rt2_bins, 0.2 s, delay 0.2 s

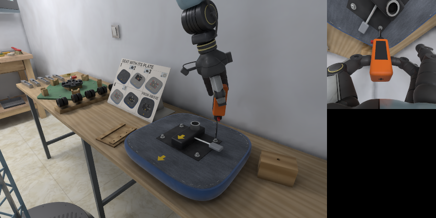R 815 -184 1018, 31 -11 -95, 44 90 4, 35, tips 0 -32 157, 30 95 176, 0 26 159, -30 98 175. Base. Camera 424 -736 1288, 28 86 -43, 95 -31 -2

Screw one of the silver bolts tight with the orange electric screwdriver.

0 128 128 128 128 128 128 222 128 128 128 128 128 128 128 128 128 128 128 128 128 128 128
